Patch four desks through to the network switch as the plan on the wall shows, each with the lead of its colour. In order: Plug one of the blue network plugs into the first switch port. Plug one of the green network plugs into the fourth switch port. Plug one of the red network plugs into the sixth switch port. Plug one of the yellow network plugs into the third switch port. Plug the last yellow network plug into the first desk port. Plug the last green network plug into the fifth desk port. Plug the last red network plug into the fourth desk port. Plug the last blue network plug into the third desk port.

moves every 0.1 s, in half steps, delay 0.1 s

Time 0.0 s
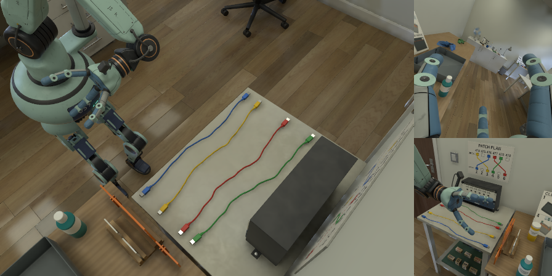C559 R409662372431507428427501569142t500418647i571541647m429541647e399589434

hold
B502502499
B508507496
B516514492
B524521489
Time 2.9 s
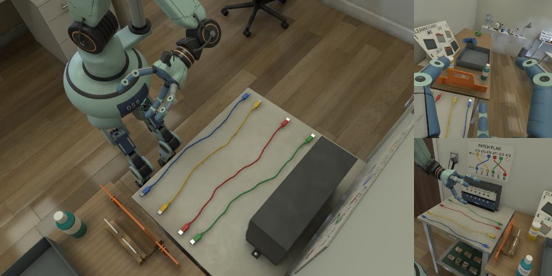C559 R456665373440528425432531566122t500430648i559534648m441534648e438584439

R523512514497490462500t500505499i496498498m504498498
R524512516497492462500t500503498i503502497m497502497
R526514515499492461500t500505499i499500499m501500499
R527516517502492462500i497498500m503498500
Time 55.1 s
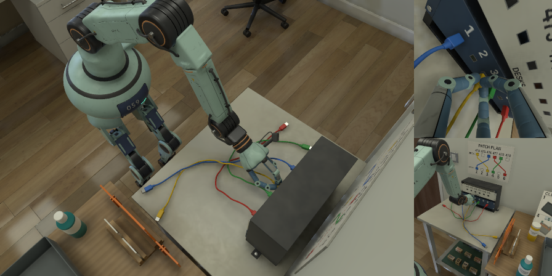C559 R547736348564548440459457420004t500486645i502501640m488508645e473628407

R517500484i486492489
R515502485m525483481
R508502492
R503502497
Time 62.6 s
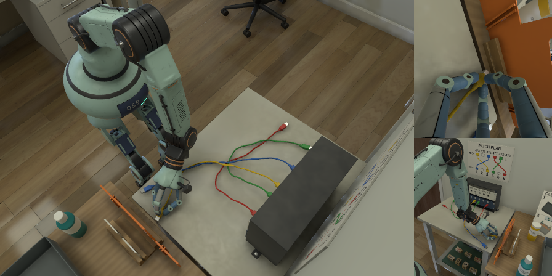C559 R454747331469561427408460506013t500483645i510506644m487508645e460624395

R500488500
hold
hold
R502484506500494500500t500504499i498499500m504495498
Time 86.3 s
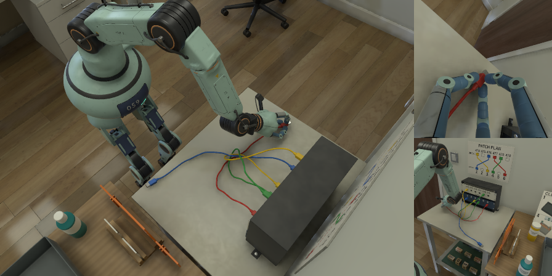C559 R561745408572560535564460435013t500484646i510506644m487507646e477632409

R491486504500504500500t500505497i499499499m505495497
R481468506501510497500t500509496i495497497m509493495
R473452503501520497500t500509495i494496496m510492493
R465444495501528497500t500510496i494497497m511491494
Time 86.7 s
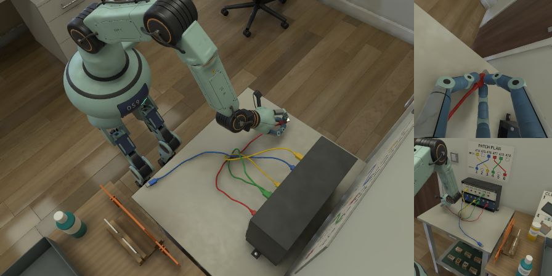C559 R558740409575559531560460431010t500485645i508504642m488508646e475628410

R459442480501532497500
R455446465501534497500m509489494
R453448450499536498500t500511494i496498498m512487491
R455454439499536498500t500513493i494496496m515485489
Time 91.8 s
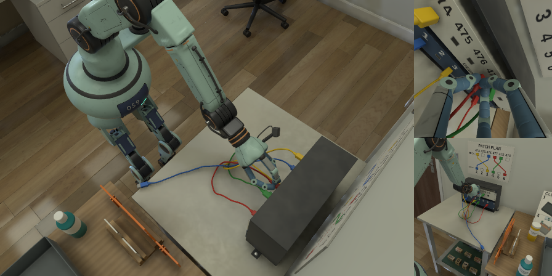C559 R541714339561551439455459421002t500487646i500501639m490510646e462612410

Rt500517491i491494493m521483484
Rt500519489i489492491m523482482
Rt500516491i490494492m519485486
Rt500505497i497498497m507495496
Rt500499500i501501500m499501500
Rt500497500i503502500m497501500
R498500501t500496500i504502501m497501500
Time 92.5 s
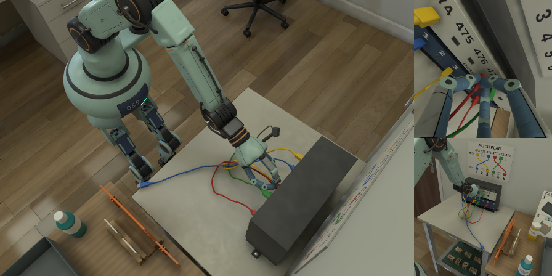C559 R541714340561551439455459421005t500486646i501502639m489511647e462612410

hold
Rt500499500
Rm497501500
R498498501t500497500i505503501m494502500
R490486508500504500500i509505504m492501500
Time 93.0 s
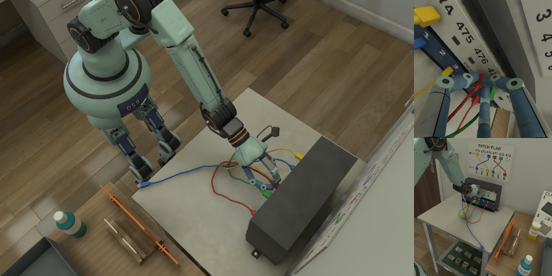C559 R541714340561551439455459421011t500483646i505503640m488512646e462612410

R480474515500508500500t500495501i512506505m490501501
R479474517500518500500t500496501i511505505m491500501
R480484515503528501500i508504503m497500501
R478492514503536503500m501499500
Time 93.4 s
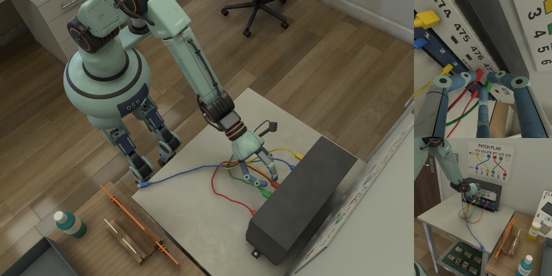C559 R538710342556551435449459424027t500478647i516509645m478513646e461608413

R469496513502538504500
R459500515501540502500
R453504518503540501500
R449508517503540503500
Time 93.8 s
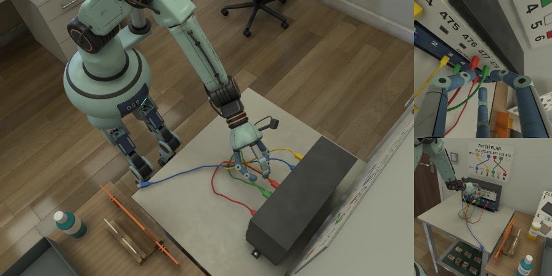C559 R530709345537553423431460439031t500476647i520511646m479512647e462606419

R442512516502540504500
R437516516501540502500
R433518517503540501500
R431518516503540501500
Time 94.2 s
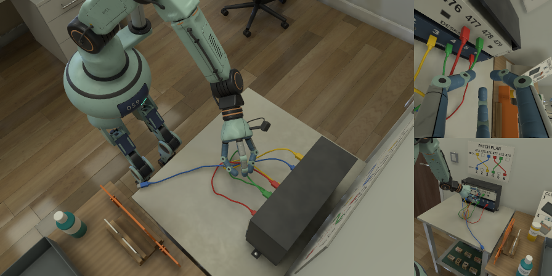C559 R517712348513555417417460461031t500476647i520511646m479512647e464606422

R428520515503540501500
R425524517503542501500
R425526517503542501500
R426526514503540501500
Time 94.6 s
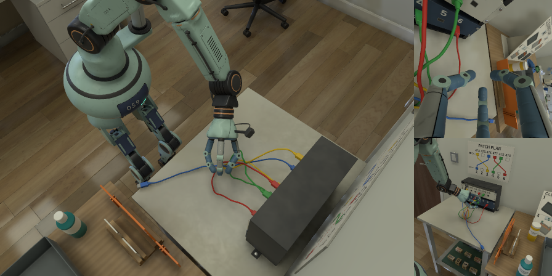C559 R501716352489557419409461485031t500476647i520511646m479512647e465607422

R423526513503540501500
R425528512503540501500
R427530511504540498500
R429530511504540498500
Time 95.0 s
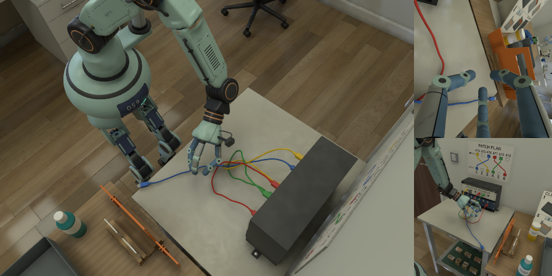C559 R484722355466559426409460511031t500476647i520511646m479512647e467609420

R431528512502540499500
R437528509502540499500
R438530509504540498500
R444530506504538498500
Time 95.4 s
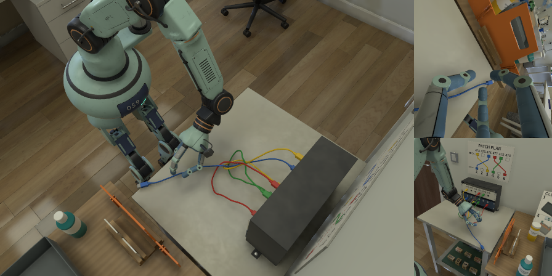C559 R468728357447560441415461537031t500476647i520511646m479512647e467613415

R450528506502538499500
R458526504502540499500
R466524501502538499500
R471522499501536497500
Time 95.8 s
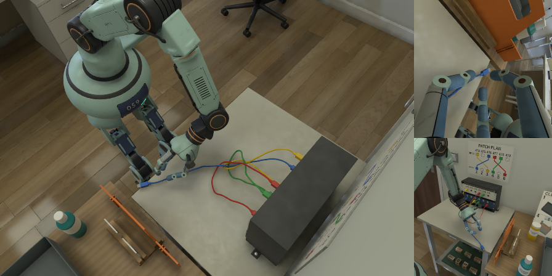C559 R457735359433562460429461559031t500476647i520511646m479512647e467618408

R478520499501532497500
R487516499501526497500
R493510499502518499500
R497504499
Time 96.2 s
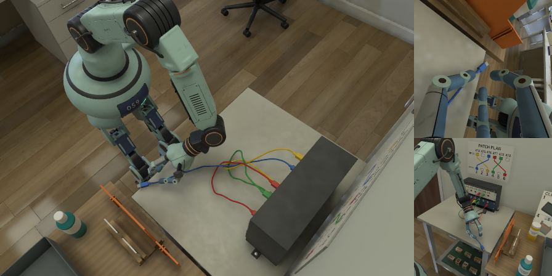C559 R452739359426564477444462574031t500476647i520511646m479512647e466623402

hold
R500500500500500500500
hold
R498502501
R488506498
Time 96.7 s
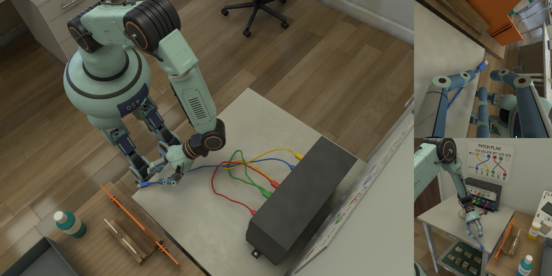C559 R452740359426564480447461575031t500476647i520511646m479512647e466624401

R476512495
R464520491
R457524490499498503500
R462526492
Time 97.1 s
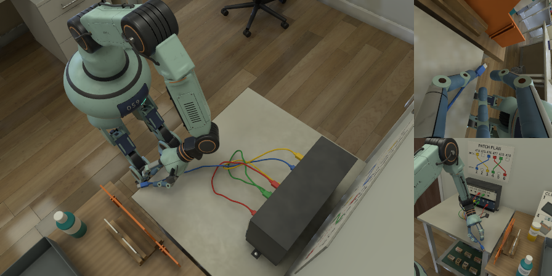C559 R445743358425563480447461575031t500476647i520511646m479512647e464625399

R474524494t500501500
R483522496t500505498i496498498m505498498
R488520498t500505500i497498500m504498500
R495512498t500504500
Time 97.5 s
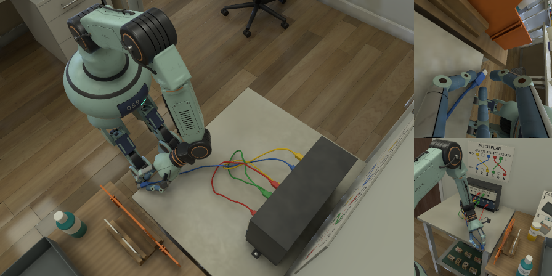C559 R440748356425563479447461575026t500479646i518511645m481511646e463628396

R499506498i498499501m502499501
R500504500t500502499i497498499m504498499
Rt500506498i492495497m509495496
Rt500509496i488493494m512493494
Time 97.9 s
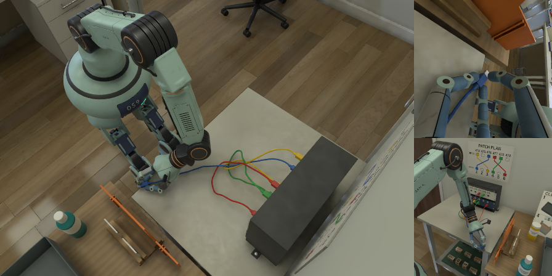C559 R440749356425563479447461575018t500484645i515509646m485509646e464630395

Rt500506498i493496497m507495496
Rt500503499i499500500m502496498
Rt500501500i504503502m500496499
Rm500495499
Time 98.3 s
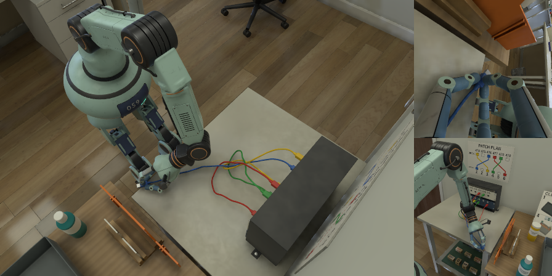C559 R440750356425563479447461575010t500485645i508504643m487510645e464630395

Rt500503499i501501501m503495499
R500498500
R500496500
R500490500
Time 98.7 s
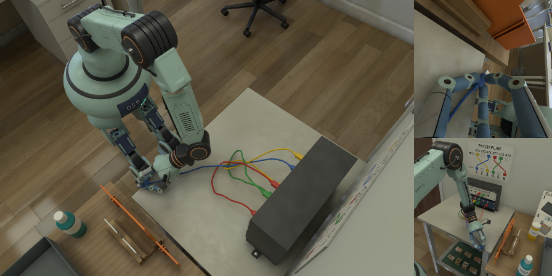C559 R440749356425563479447461575013t500485646i510506644m486509646e464630395

R500482500
R500478500
R500480500
hold
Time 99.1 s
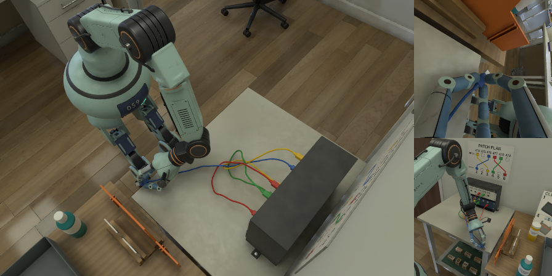C559 R440746356425563479447461575012t500485646i510506644m486509646e463627396

R500496500
hold
hold
R501490502500494500500t500506498i498498499m505495497
R504476505500486500500t500509496i494496496m510492494
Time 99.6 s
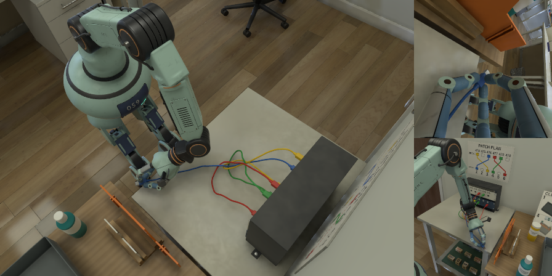C559 R440744356425563479446461575012t500485646i510506644m486509646e462626396

R509466507501478502500t500510496i493496496m511491494
R516462508499472503500i494497497m511490493
R523462508498466501500t500509496
R530464509499464503500t500511494i496497497m513487491
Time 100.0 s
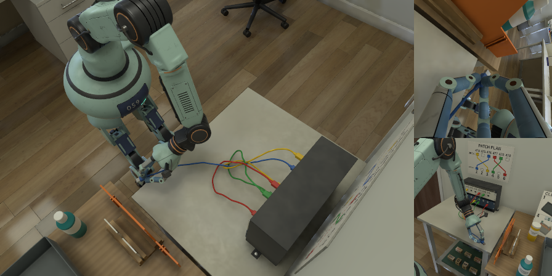C559 R443737357430562465434461564006t500487646i504503641m487509646e462619402

R536466509499464503500t500514493i493496496m516485489
R544466507499462503500t500515492i492495495m517484488
R552468506498462501500i493496496
R556472505498464501500
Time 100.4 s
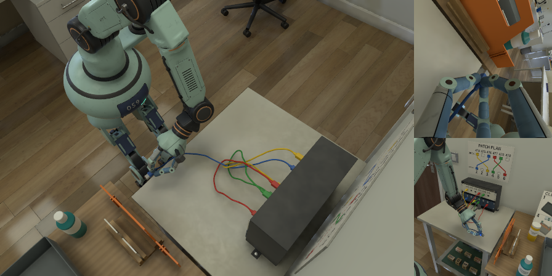C559 R451729359441561446419460544005t500487645i503502640m488509646e462611411

R561474505498464501500
R565474505498462501500
R570474505498462501500
R571476503498464501500
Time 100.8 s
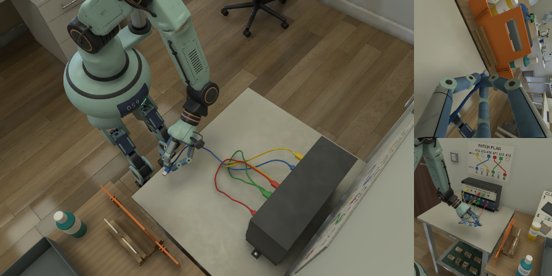C559 R466723360458559431411460520005t500487645i503502641m488509646e462606418

R576478500498462501500i494497496m516483488
R579480502498462501500
R579482502500462500500t500516491i492497495m518482486
R579484502500462500500t500515492i494498496m516483487
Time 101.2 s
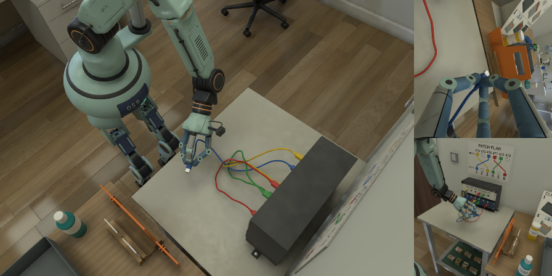C559 R483719360478558422409459495005t500487645i503502640m487509646e462603423

R578486500497462499500t500516491i492497495m517482486
R577486498497462499500t500518489i490496493m520480483
R579488497497462499500t500520488i488494491m523479481
R578488495499462498500t500521487i487494491m524478480
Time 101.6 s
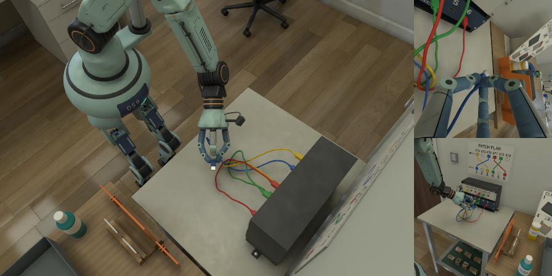C559 R501715360501557418414459471004t500487645i502502640m487508646e462602426

R574492495499462498500i488494491
R569492495499462498500
R567494494499462498500
R564496493499462498500
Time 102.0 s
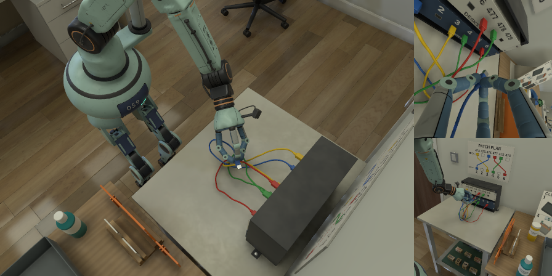C559 R517713359524556421425459448004t500487645i502501640m487508646e462602426

R560498492499462498500
R554500490498462496500
R549502488498460496500i489495492m523478479
R544504486499462498500
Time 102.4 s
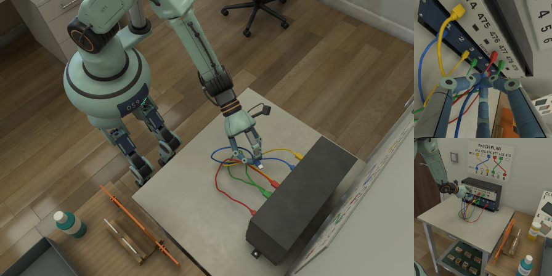C559 R531713358545555430442459430004t500487645i502501640m487508646e462604423

R542506480499466498500
R539508475499470498500
R536508472501480497500t499522486i490495493m523477479
R528506473502492499500
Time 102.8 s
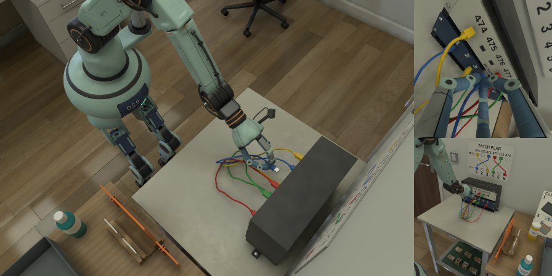C559 R540714354561554442459458419004t500487645i502501640m487508646e462607417

R515504485t499520488i493497496m521478482
Rt499516491i498500499m516480486
Rt500515492i493496495m520488487
hold
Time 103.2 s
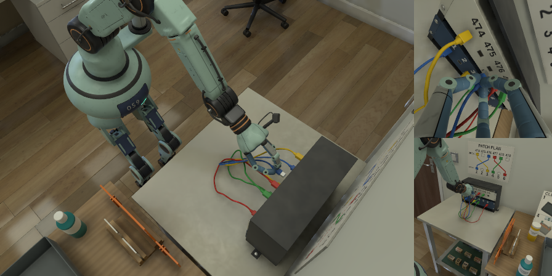C559 R543715351562554443461459418004t500487645i502502640m487508646e463609415

R499500498499500498500
R503500497497500497500
R504500494493500499500
R506498493
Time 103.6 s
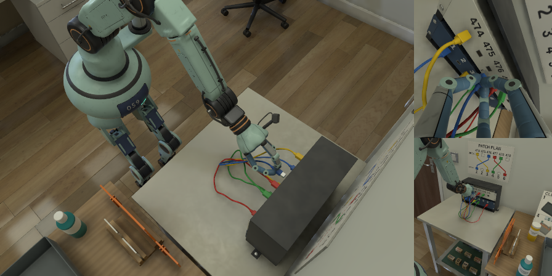C559 R544715351563552442460458419004t500487645i502502640m488510646e463610414

R506500493
R506500493
R508500492
R508500492
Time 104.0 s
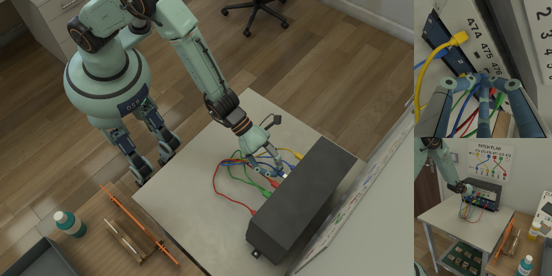C559 R545714349563551441460457419004t500487645i502502640m488510646e464611414

R510500492
R511500489t500516491i492494494m520486486
R515500485t500518490i489493492m523484484
R517500484t500520488i487492490m525483481
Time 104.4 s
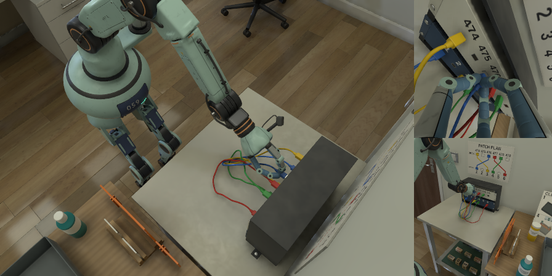C559 R547714348562552441460457419004t500487645i502502640m488509646e464611413

R517500484499500498500t500521488i486492490m526483480
R519502483i487492490
R515504485
R506504493
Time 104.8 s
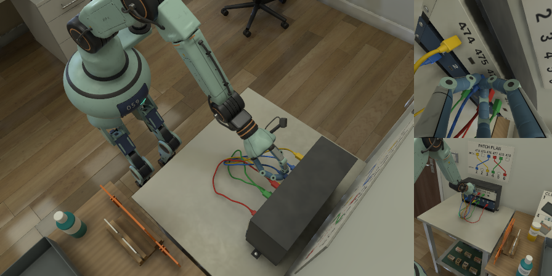C559 R548714347563552441460457419003t500488645i500501638m488509645e465613413

R503504497
R500504500
R496502502
R496502502
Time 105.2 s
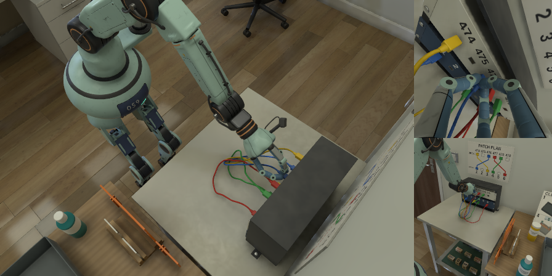C559 R548714347563551441460457419003t500488645i500501639m489510645e465612413

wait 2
Rt500511494i493496495m514490492
Rt500499500i499500500m500499500
Rt500498500i502501500m498501500
Rt500497500i503502501m497501500
Ri503502500
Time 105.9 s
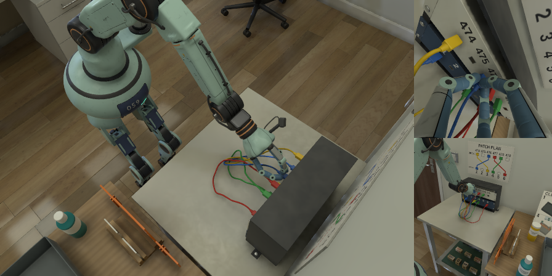C559 R548714347563551441460457419005t500486646i501501639m488511646e465612413

hold
Rt500499500m497501500
hold
R497496503t500498500i502501500m495502500
R490486508m494502501
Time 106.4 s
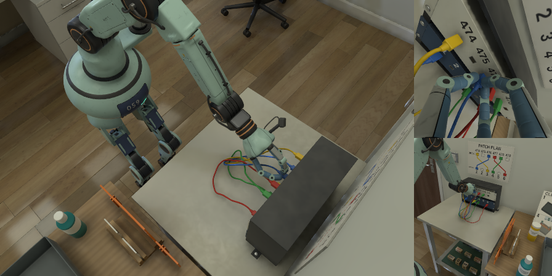C559 R548714347563551441460457419009t500483646i503503639m487511645e465612413

R486478513t500488500i515508504m484507501
R481472517501500502500t500477500i527515506m473512500
R473466524503500503500t500489501i518510506m489504501
R460460534506500504500t500486500i520511503m489505500
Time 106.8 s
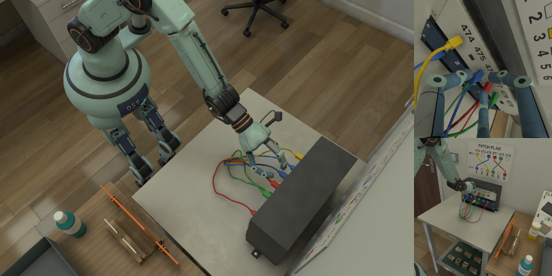C559 R544709350563552442460457419047t500467646i521513644m468519646e462608415

R446458542507500506500t500492500m497501500
R439460550508500508500i510505501
R439464550508500508500
R443470546506500508500
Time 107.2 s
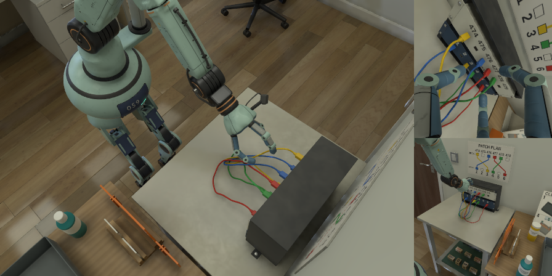C559 R532701360560557444462459417068t500457646i536521646m463521646e452597422

R453480537505500507500
R469486528505500507500
R481492517
hold
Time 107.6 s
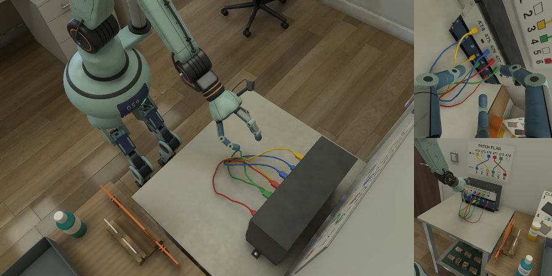C559 R523696367558562446464460416069t500457646i537521647m463521646e443589429

hold
hold
hold
hold
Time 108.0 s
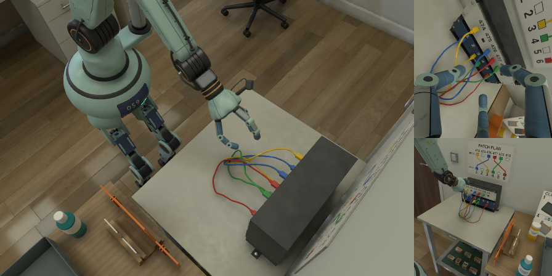C559 R523696367557562446464460416069t500457646i537521647m463521646e442588430

hold
hold
hold
hold
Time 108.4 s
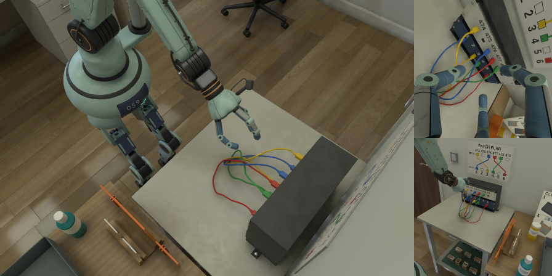C559 R523696367557562446464460416069t500457646i537521647m463521646e442588430

hold
hold
hold
hold
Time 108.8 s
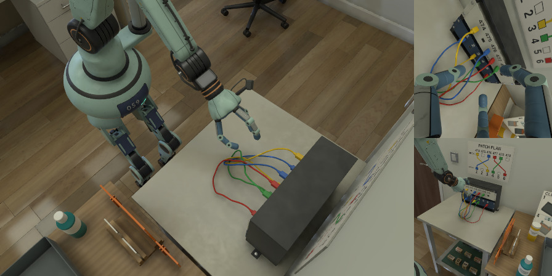C559 R523696367557562446464460416069t500457646i537521647m463521646e442588430

done
